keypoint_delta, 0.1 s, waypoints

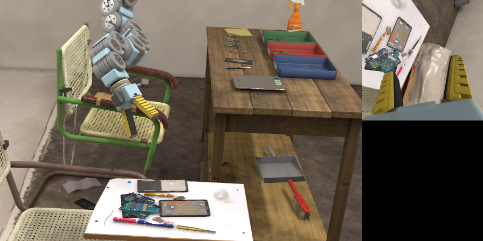R -83 697 1494, 54 69 -49, 56 -72 -41, 92. Base. Camera 962, 2 41 91, 100 -4 0

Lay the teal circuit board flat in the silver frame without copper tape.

R479495460576476572488504488 B500500500
